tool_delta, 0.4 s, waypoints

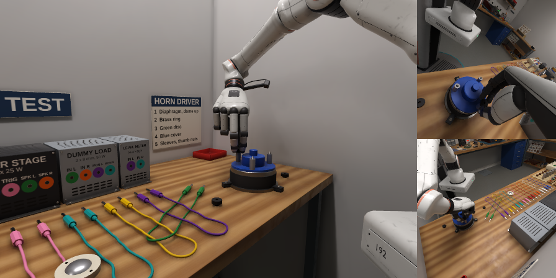R 96 125 727, 0 100 0, -16 0 -99, 16, tips 21 47 177, 34 83 178, 9 85 177, -14 57 88, -30 57 79. Base. Camera 1038, 0 14 99, 100 0 0

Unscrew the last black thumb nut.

R500501500500500457485t503522493i498488496m499492497r500501494l500501496 B500500500
